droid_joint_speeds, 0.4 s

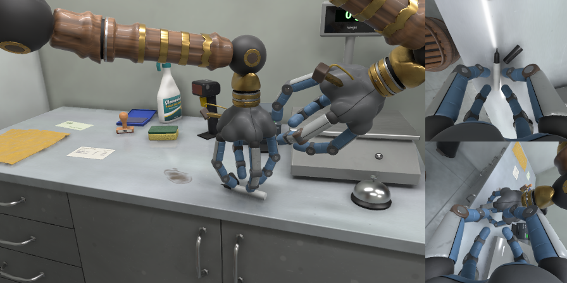R joints -24 87 121 87 -60 -106 -73, 730 -165 194, 11 80 -59, 99 -1 17, 49, tips 0 -34 179, 35 0 179, 0 34 179, -35 0 179. L joints 5 61 -80 55 60 -80 -90, 772 -55 43, 0 0 -100, 77 64 0, 43, tips 0 31 179, 31 0 179, 0 -31 179, -32 0 179. Torso joints 530. Camera 82 -337 430, 82 44 -36, 46 -89 -3

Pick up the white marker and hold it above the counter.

[0.00, 0.00, 0.00, 0.00, 0.00, 0.00, 0.00, 0.75, 0.000, 0.000, 0.000, 0.000, 0.000, 0.000, 0.000, 0.000, 0.000, 0.000, 0.000, 0.000, -0.04, -0.04, 0.01, -0.11, -0.02, 0.07, -0.06, 0.78, 0.000, 0.000, 0.000, 0.000, 0.000, 0.000, 0.000, 0.000, 0.000, 0.000, 0.000, 0.000, 0.000]
